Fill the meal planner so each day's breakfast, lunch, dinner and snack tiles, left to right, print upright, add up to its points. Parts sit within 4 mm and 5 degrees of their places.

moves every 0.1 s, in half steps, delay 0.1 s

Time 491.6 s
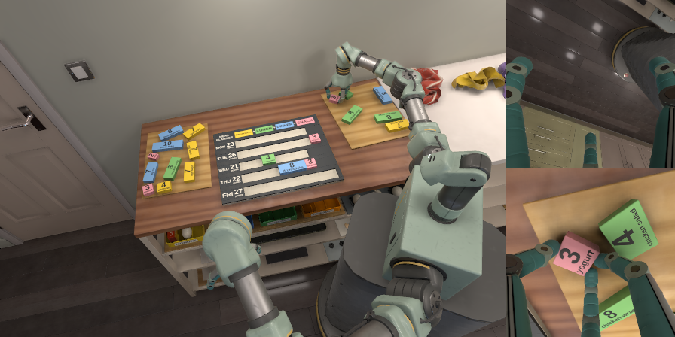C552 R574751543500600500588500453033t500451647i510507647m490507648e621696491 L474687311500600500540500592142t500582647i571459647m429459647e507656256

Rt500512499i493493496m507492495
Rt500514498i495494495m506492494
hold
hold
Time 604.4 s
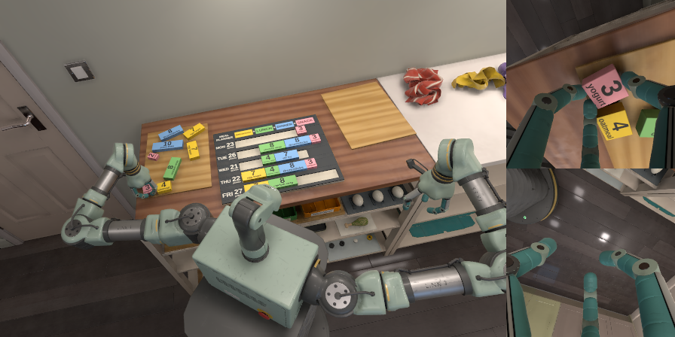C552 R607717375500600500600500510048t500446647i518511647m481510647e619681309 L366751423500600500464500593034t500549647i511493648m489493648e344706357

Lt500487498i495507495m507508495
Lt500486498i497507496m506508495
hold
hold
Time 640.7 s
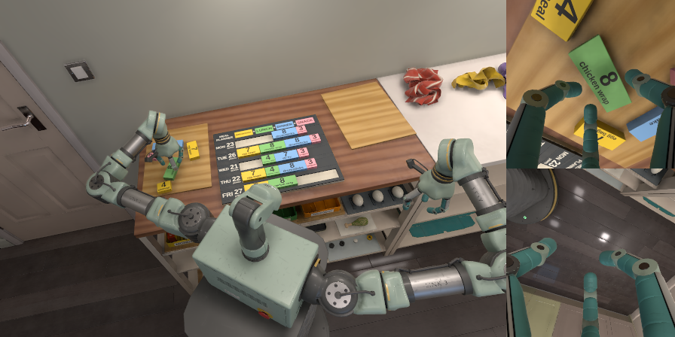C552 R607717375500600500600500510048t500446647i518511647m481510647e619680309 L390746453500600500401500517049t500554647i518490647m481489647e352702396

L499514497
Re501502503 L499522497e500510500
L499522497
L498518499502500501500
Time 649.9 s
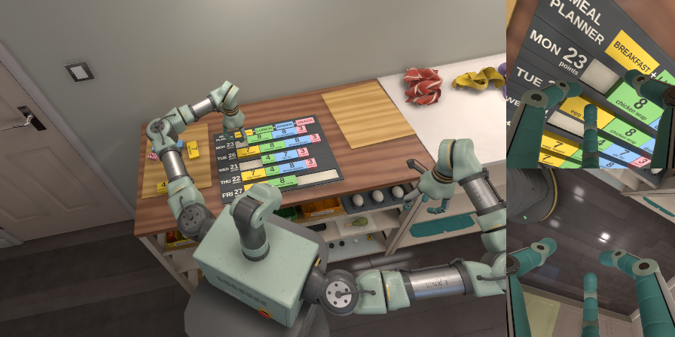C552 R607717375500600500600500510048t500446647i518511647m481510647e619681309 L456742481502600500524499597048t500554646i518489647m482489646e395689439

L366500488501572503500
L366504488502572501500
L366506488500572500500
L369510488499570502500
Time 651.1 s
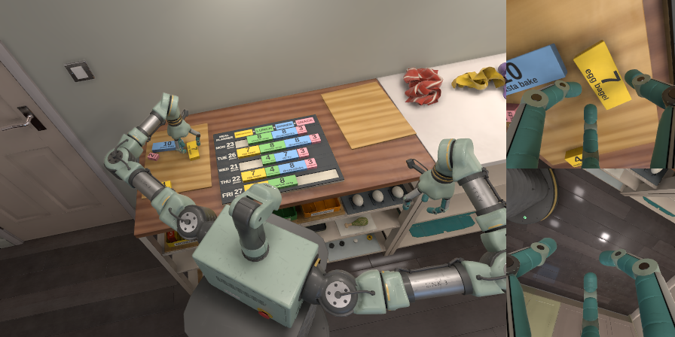C552 R607717375500600500600500510048t500446647i518511647m481510647e619681309 L399746477501600500596499527048t500554646i518489647m482489646e364696415

hold
hold
L502496497
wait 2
L501496498
hold
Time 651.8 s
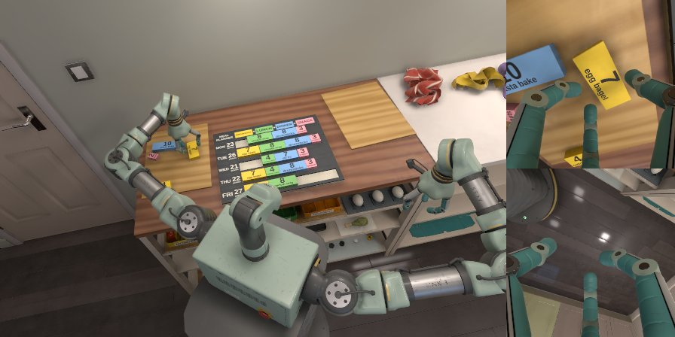C552 R607717375500600500600500510048t500446647i518511647m481510647e619681309 L399746476500600500596500527048t500554646i518489647m482489646e364696416

hold
L501504498
L502514497
L502520497
L502522497502500501500
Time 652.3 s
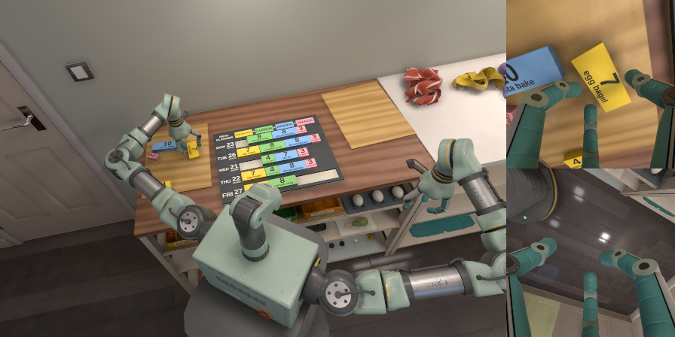C552 R607717375500600500600500510048t500446647i518511647m481510647e619681309 L399748476500600500596500527048t500554646i518489647m482489646e364696416

L501518498
L499512497
L499504497
hold
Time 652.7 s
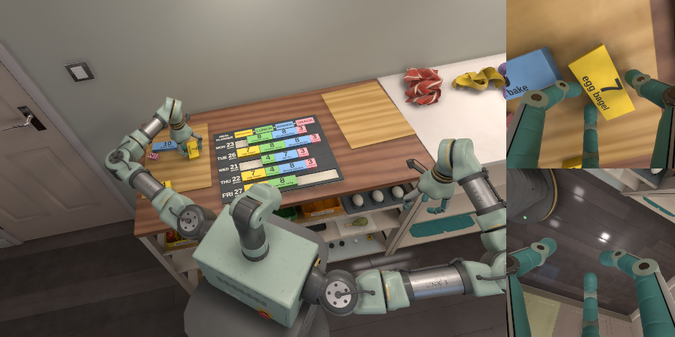C552 R607717375500600500600500510048t500446647i518511647m481510647e619681309 L399751476500600500596500527048t500554646i518489647m482489646e364697415

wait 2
Lt500493500i492505500m507504500
hold
Lm507504500
Lt500496500i495503499m505503499
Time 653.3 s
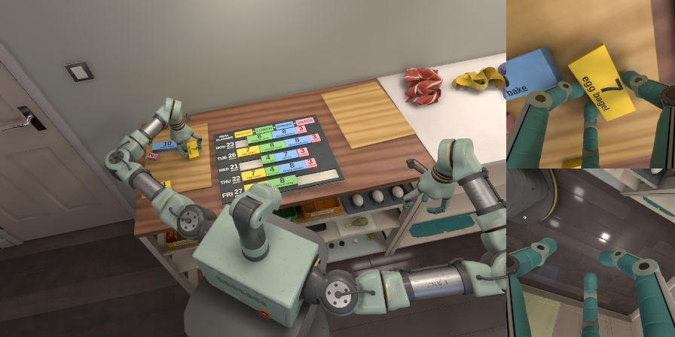C552 R607717375500600500600500510048t500446647i518511647m481510647e619681309 L399751476500600500596500527042t500551646i515491647m484491647e364697415

Lt500494501i494504498m507505499
Lt500492500i493506497m508506498
Lt500490500i492507496m508507498
Lt500489500i492508496m507507497
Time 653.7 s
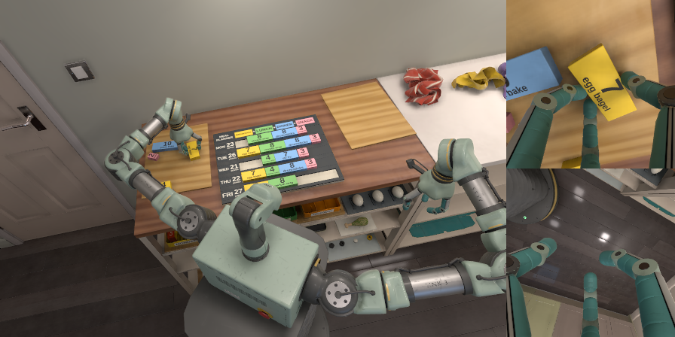C552 R607717375500600500600500510048t500446647i518511647m481510647e619681309 L399751476500600500596500527033t500549647i510493647m490493648e364697415

Lt500487499i493509495m506507495
Lt500486498i495509495m503506496
hold
hold
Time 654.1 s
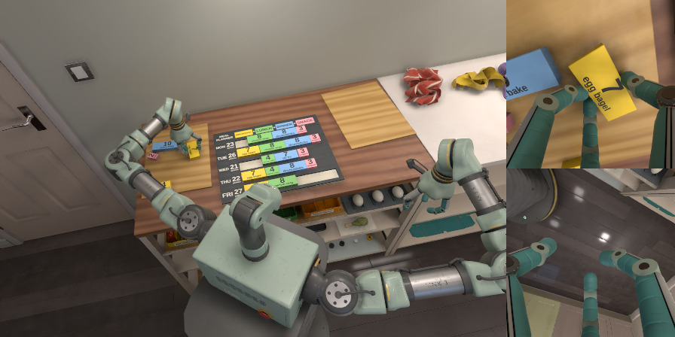C552 R607717375500600500600500510048t500446647i518511647m481510647e619681309 L399751476500600500596500527031t500548647i509494647m491494647e364697415

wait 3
L499498497
hold
hold
L499490497
L499480497
L502468497t500498499i502501500m499501499
L508460495500496500500t500497498i503501500m498501499
L525458490499486502500t500495498m498502499
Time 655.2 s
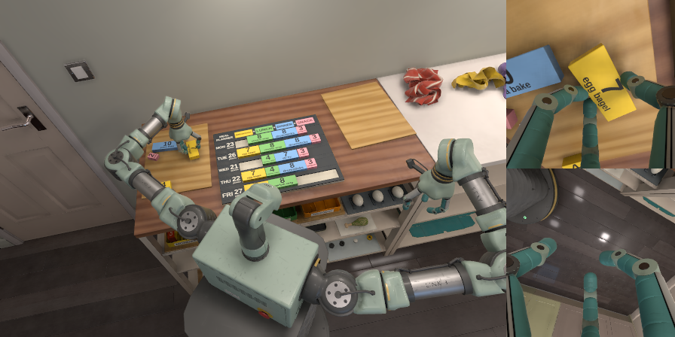C552 R607717375500600500600500510048t500446647i518511647m481510647e619681309 L399749476500600500596500528032t500549647i509493647m490493647e364697415

L545462481499474502500t500492497i503503500m498503499
L570470470499458502500t500491498i502505500m498504499
L591476462499446502500t500489499i502506500m499505500
L607486456498436503500
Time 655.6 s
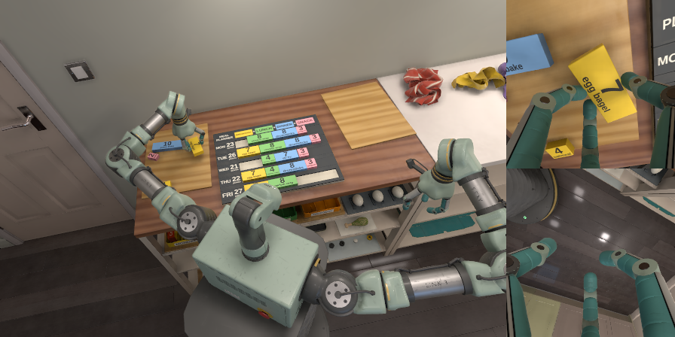C552 R607717375500600500600500510048t500446647i518511647m481510647e619681309 L407742473499600500591501542033t500548645i511493647m489493646e366695417

L615490454498432503500e545480544
L616494452496428502500e550478545
L616496452497428501500
L615500451497428501500
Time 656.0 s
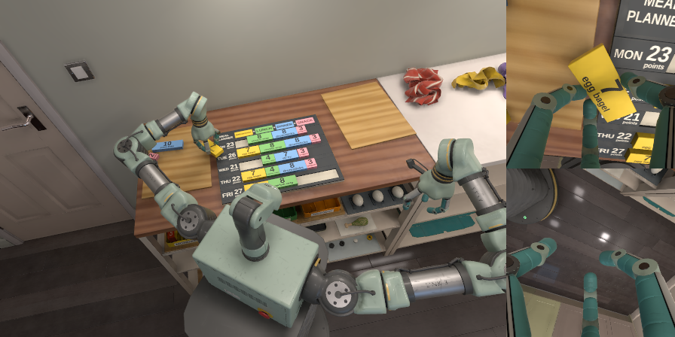C552 R607717375500600500600500510048t500446647i518511647m481510647e619681309 L428741465497600498565504576033t500548646i511493647m490493647e373691425

L616500452497428501500
L616504452496428500500
L614508453496428500500
L602510457496436500500
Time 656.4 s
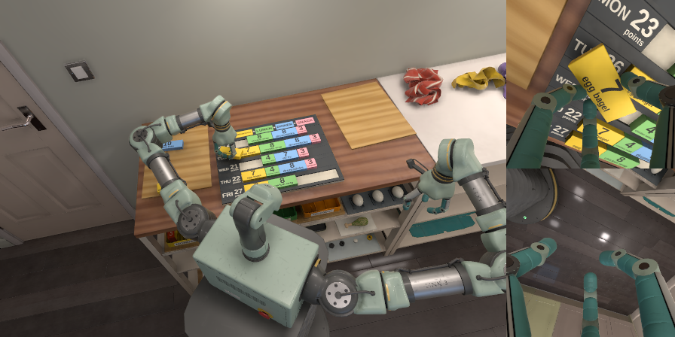C552 R607717375500600500600500510048t500446647i518511647m481510647e619681309 L450741456498600495524506597033t500548646i511493647m490493647e386690434

L586508464497446498500
L561506474498460499500
L537504483498474499500
L517502492
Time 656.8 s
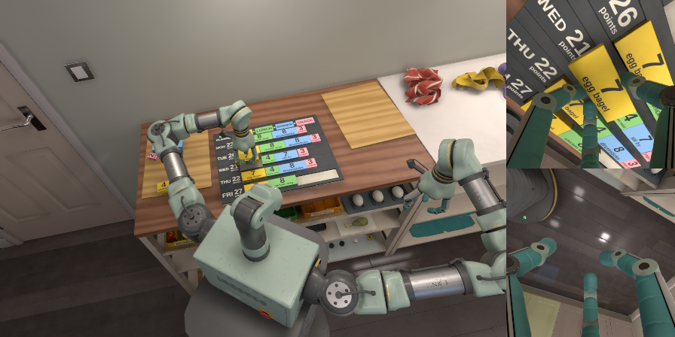C552 R608717375500600500600500510048t500446647i518511647m481510647e619681309 L466743450500600492491508599033t500548646i511493647m490493647e398693441

L505500496
L499498497501498498500
hold
hold
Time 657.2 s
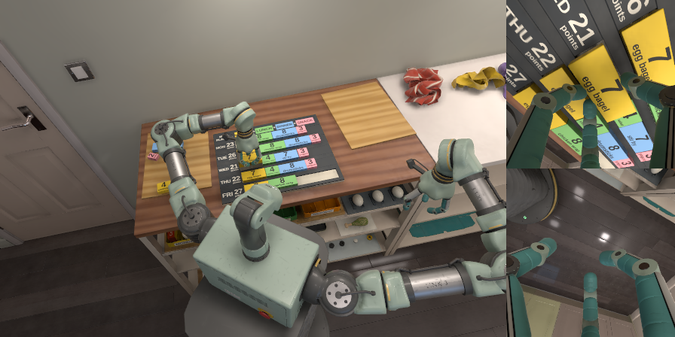C552 R607717375500600500600500510048t500446647i518511647m481510647e619681309 L470744448501600492483508598033t500548646i511493647m490493647e400693442

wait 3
L497496501
hold
hold
L498498499
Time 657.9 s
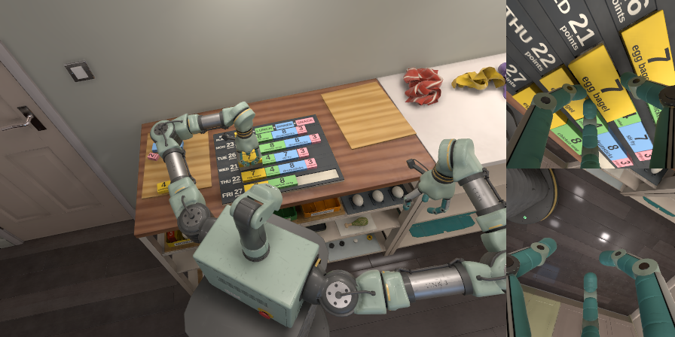C552 R608717375500600500600500510048t500446647i518511647m481510647e619681309 L469744449502600492482508598033t500548646i511493647m490493647e399693442

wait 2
L499504497500502504500
L499510494498502508500
L499514494499502506500
L499514497
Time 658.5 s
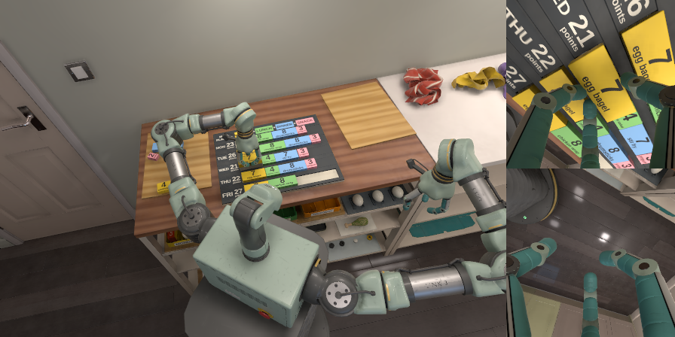C552 R607717375500600500600500510048t500446647i518511647m481510647e619681309 L469745448499600491483508598033t500548646i511493647m490493647e400693442

L503510499
L507504500
L507502500
L503504499
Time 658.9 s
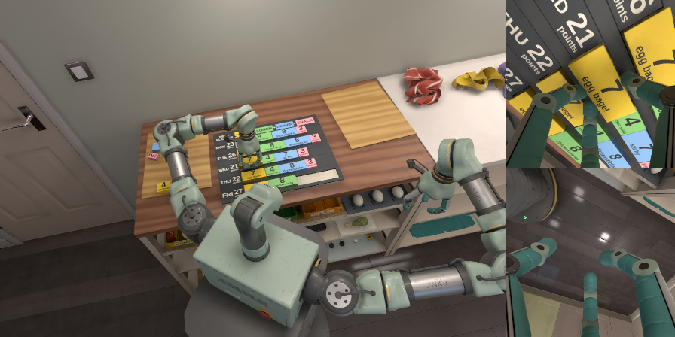C552 R607717375500600500600500510048t500446647i518511647m481510647e619681309 L470747448498600491483508598033t500548646i511493647m490493647e401694443

L501508498
L498508499
L499506502
L498502503
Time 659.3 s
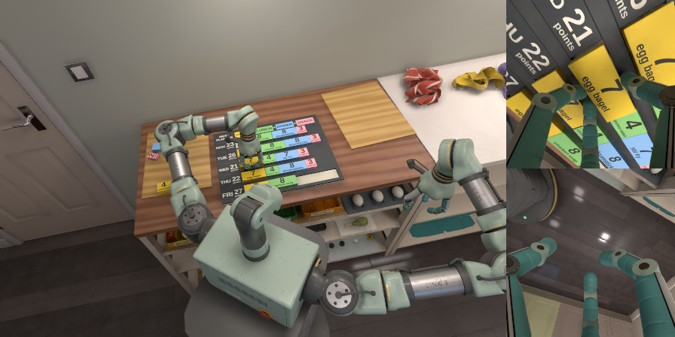C552 R607717375500600500600500510048t500446647i518511647m481510647e619681309 L470749449498600491483508598033t500548646i511493647m490493647e402695443

L497502501504500500500
L498502496509500501500
L499504494511500502500t500499501i498503499m500503500
L499504494511500502500t500498502i497504498m500504499
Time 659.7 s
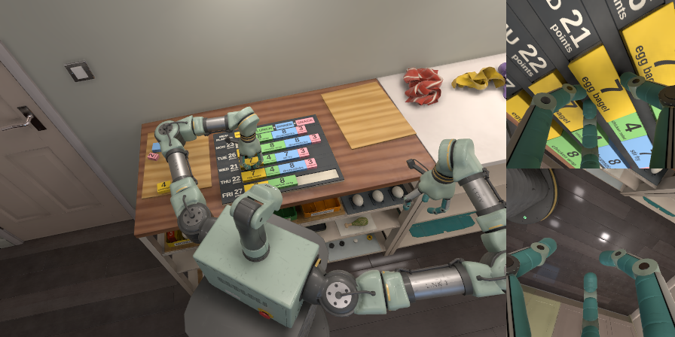C552 R608717375500600500600500510048t500446647i518511647m481510647e619681309 L470750449498600493483507598033t500548646i511493647m490493647e402696443

L498502496t500497502i497505498m501505499
Lt500493501i497506497m501506498
Lt500491499i497507497m501507498
Lt500489498
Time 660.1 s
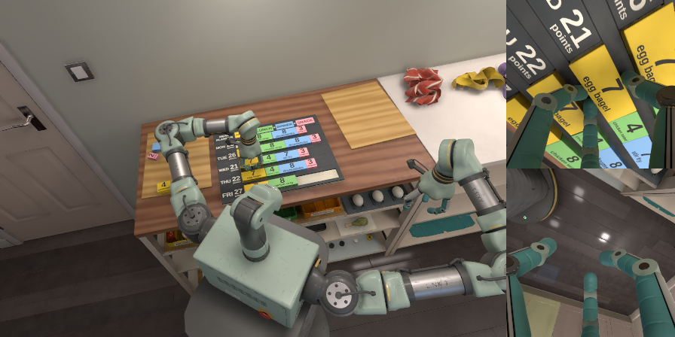C552 R608717375500600500600500510048t500446647i518511647m481510647e619681309 L470750448497600498483501599033t500549648i510493647m490494647e402695443

hold
Lt500516499i507496499m493496499
Lt500525497
Lt500528496i507496499m493496499
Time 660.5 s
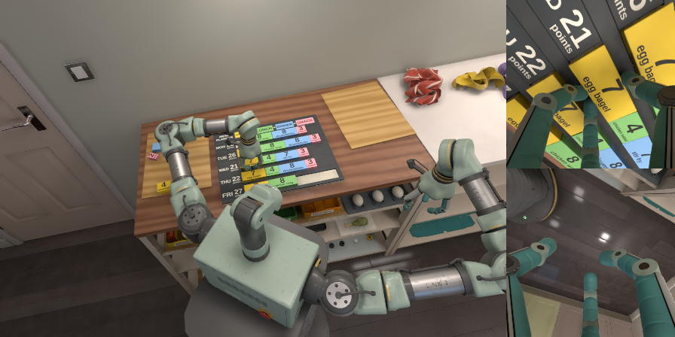C552 R608717375500600500600500510048t500446647i518511647m481510647e619681309 L470751448497600498483501599034t500550647i510493646m489494646e402696443

Lt500519497i509495500m493496500
Lt500516498i504498501m498499501
Lt500511500i501499502m499499503
Lt500508500m503500502
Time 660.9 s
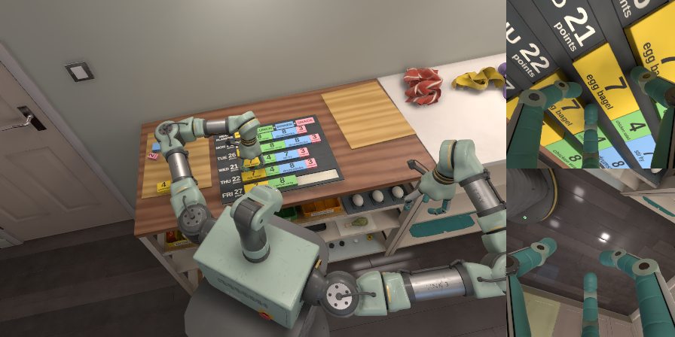C552 R608717374500600500600500510048t500446647i518511647m481510647e619681309 L470750447497600498483501599053t500561647i519489645m482490645e402695443

Lt500505501i497500502m505501502
Lt500503500m505500501
Lt500503499i499500500m501500500
Lt500503498m498500499
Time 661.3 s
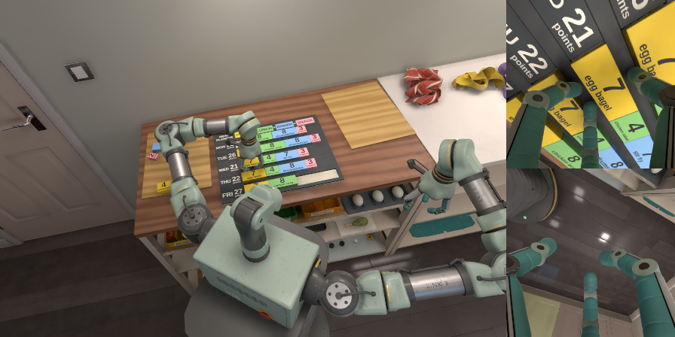C552 R608717375500600500600500510048t500446647i518511647m481510647e619681309 L470750448497600498483501599048t500558649i517489648m486490648e402696443

Lt500504497i501500499
Lt500506497
Lt500508498
Lt500509500
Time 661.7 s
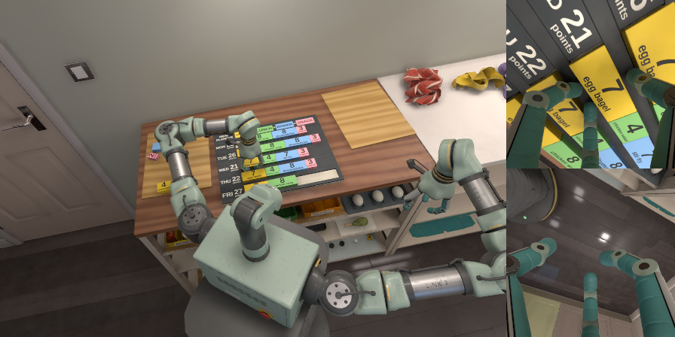C552 R608717375500600500600500510048t500446647i518511647m481510647e619681309 L470751448497600498483501599047t500556646i517489647m484491647e402696443

Lt500510502
Lt500506503
L499492502t500505503
L496484502t500506502
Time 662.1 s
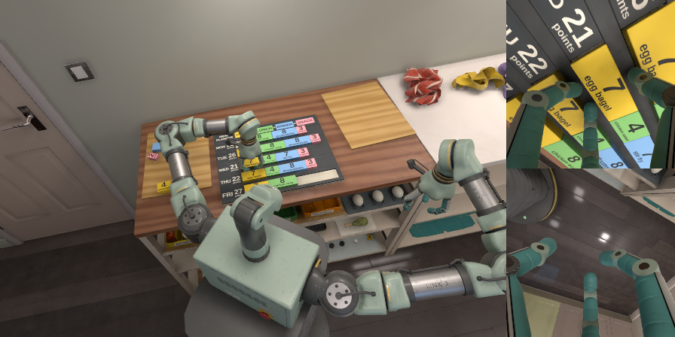C552 R608717375500600500600500510048t500446647i518511647m481510647e619681309 L470750448497600498483501599049t500558648i517489647m484490647e402696443

L493474503t500507500
L485468505t500506497
L465466511t500507495
L442468518500502500500t500507494
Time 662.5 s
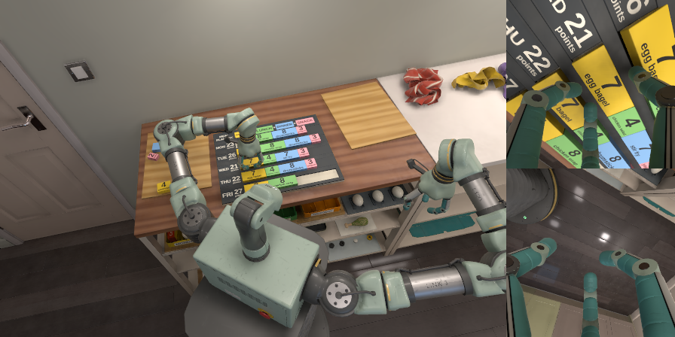C552 R608717375500600500600500510048t500446647i518511647m481510647e619681309 L470747448497600498483501599050t500560649i517489647m484490647e401693443

L411476530t500505495
L387484539501504498500t500501497
L367492545t500496501
L360498545498504499500t500490505
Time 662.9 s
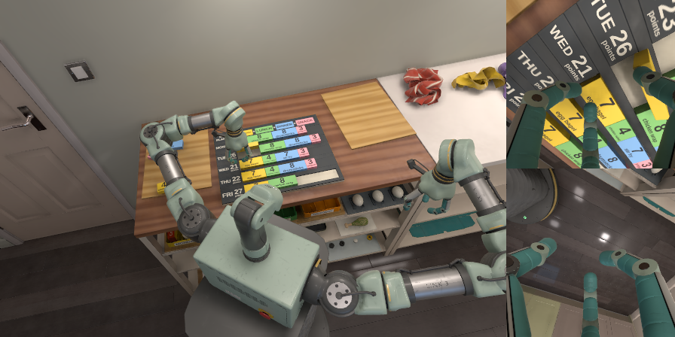C552 R608717375500600500600500510048t500446647i518511647m481510647e619681309 L455742454497600499485500599053t500563643i517489647m484490647e389691436

L360496545500504500500t500492504m499500500
L362496544500504500500t500496502m498499500
L364496545503504499500t500499500
L364498545
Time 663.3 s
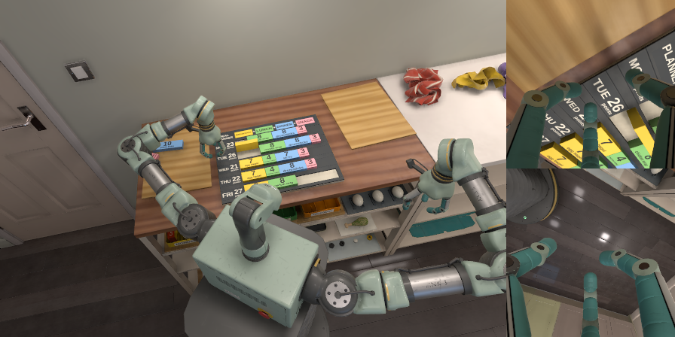C552 R607717375500600500600500510048t500446647i518511647m481510647e619681309 L429742463498600499487501599047t500555647i518489647m483490647e372694424

L362500544502504501500i501501500
L362504544500504500500
L364506545500506500500
L367510545
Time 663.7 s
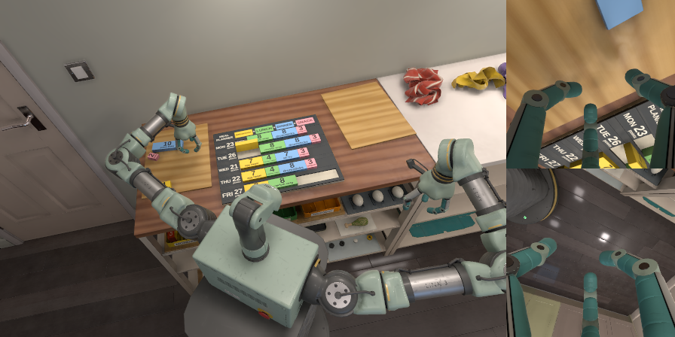C552 R607717375500600500600500510048t500446647i518511647m481510647e619681309 L403742472499600499489501599048t500555647i518490647m482490647e364697415

L382510540502504501500
L398512531502504501500
L427508523
L454506514502502501500
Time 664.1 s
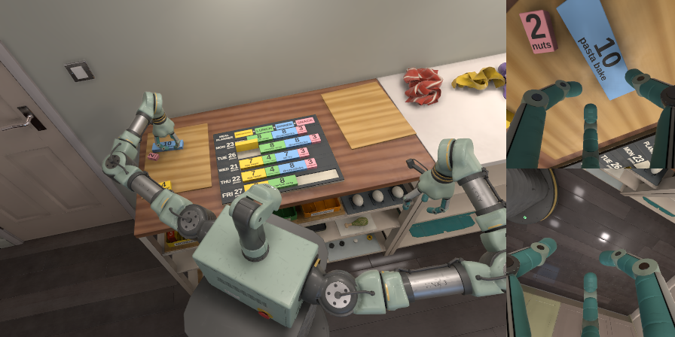C552 R607717375500600500600500510048t500446647i518511647m481510647e619681309 L380745480500600499492501600048t500555647i518490647m482490647e362699413

L480500506
hold
hold
hold
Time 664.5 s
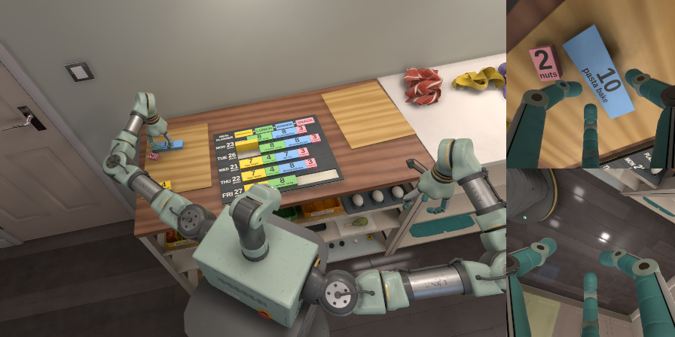C552 R607717375500600500600500510048t500446647i518511647m481510647e619681309 L374746482500600499493501600048t500555647i518490647m482490647e362699413

hold
hold
L502496497
hold
hold
L502496497
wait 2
L501504498
L501512498
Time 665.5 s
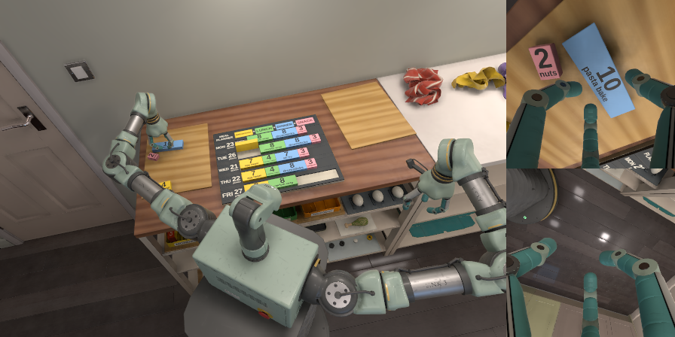C552 R607717375500600500600500510048t500446647i518511647m481510647e619681309 L374746482500600500493500600048t500555647i518490647m482490647e362699413

L501520498
L501522498500502500500
L501518498
L501512498
